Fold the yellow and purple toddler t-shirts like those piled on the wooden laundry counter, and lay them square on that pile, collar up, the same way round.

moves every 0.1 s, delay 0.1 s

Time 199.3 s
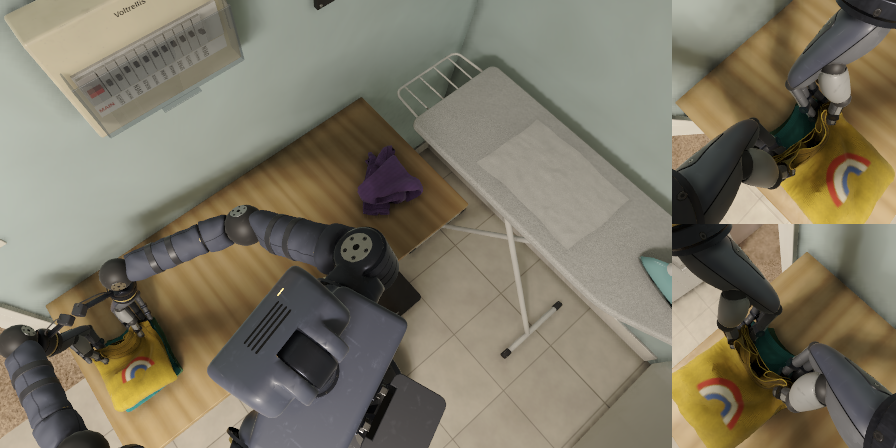C567 R372798298536571439430563532001t516538624i522555626m502553626r488547622l473549610e447741349 L353798282552571453517437424002t515465625i521448626m503448626r487453621l472451609e383734230

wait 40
Rt503530486i497482492m503491495r499502500l499502500 L501499500t504466485i498519492m502508496r500498501l500498500
R500499500500500501500t500510495i498498497m501504498r499511501l497511501 Lt502485494i499502498m501495499r500491501l498490501
R500498501501500501500t499486500i500511499m501514500r499521501l498524501 L500498500501500500500t501509499i500482501m501482501r498475501l498478501
R500497501502500501500t499477501i502516500m500519500r500524501l501526500 L499497501502500501500t501519499i501477500m501480499r499474500l500477500
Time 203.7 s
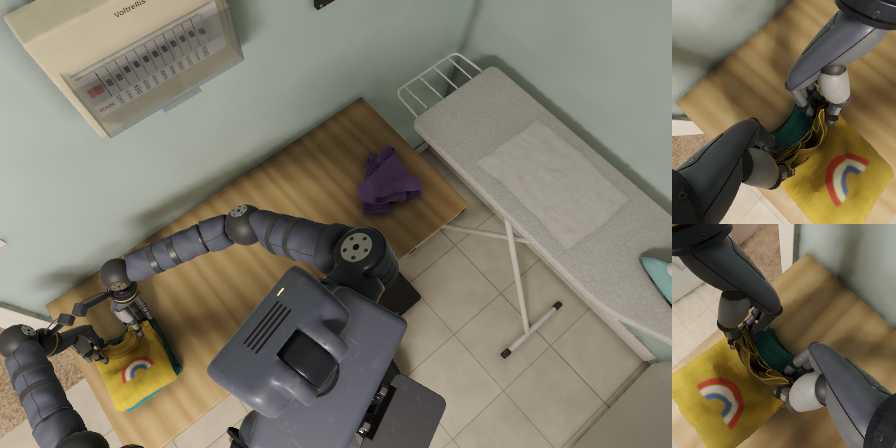C567 R372798298535571439429563532003t516539624i520558626m503556626r487554623l471556610e447741350 L353798282552571453517437424004t514465625i520447626m503444626r487447622l471445610e383734229

R499496501502500502500t499475501i501520499m501516499r501515499 L499497502t501522500i500477499m501484499r501482500l501484499
R498497502502500502500t500487500i500513500m501512499r501508498 L498497503502500502500t500514500i500486498m500489499r502491499l501491499
R497497504502500502500t500497500i500505500r501506499l501503499 L497497504503500502500t500504500i500495499r501494500l501494499
R496496505503500502500t500501500 L496496505503500503500t500499500m500497500r500497500
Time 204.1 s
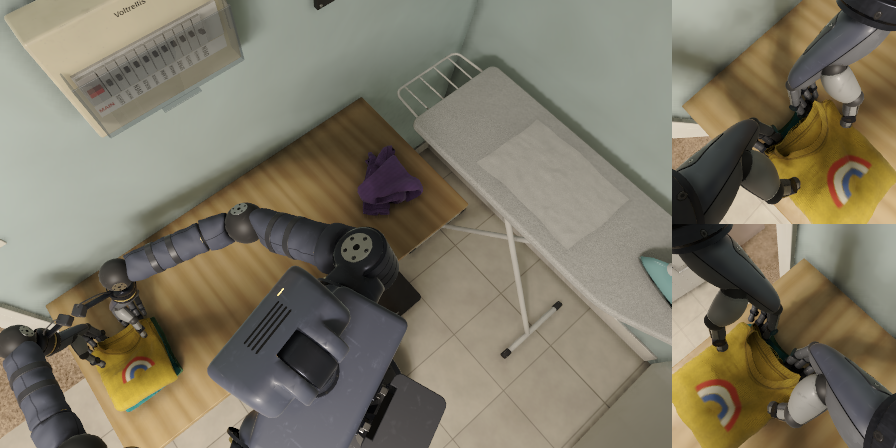C567 R371797299533574441428560534046t515516624i521577625m504575625r487573622l473578610e447741351 L352796284551574455519440422046t515485624i521423626m504424625r488424622l471424610e382733228

R495495506504500503500i500499500r500503500 L496496506504499504500i500501500
R495495506505500505500 L495495506505500504500e498496493
R495496506506500506500 L495496506506500505500e498496491
R495496507507500505500 L495495507507500506500
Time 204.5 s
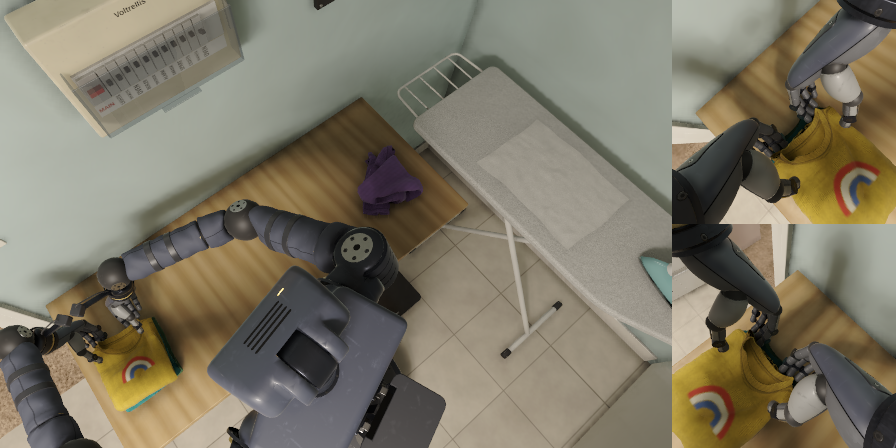C567 R369795301529579446424553538045t515517625i521577626m504577625r488577622l473579609e447739352 L350795286547579460522446419045t515483624i521423625m504423625r487422622l472421609e382733226

R495494507508500505500 L495495507507500506500
R495493507507500506500 L494494506507500505500
R495491506507500506500 L495491506508500505500
R496487505508500506500 L497486505508500506500
